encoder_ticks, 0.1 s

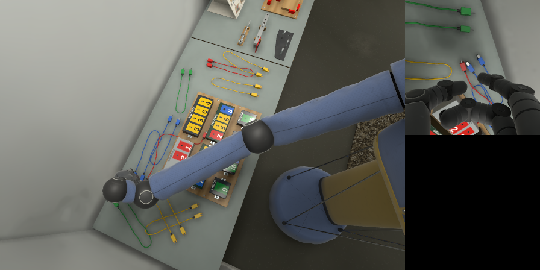R joints 48 3 -30 56 38 -103 41, 1019 -185 998, 7 -26 -96, 50 -83 26, 0, tips 0 -21 167, 15 18 178, -15 -26 119. Torso joints 939. Base. Camera 702 -1 2005, 1 -32 -95, -99 12 -5
2598,2081,1706,2683,2480,878,2516,0,0,-21,167,15,18,178,-15,-26,119,939,0,0,2048

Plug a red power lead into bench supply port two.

2593,2071,1716,2666,2477,906,2513,0,0,-20,167,15,18,178,-15,-25,118,939,0,0,2048
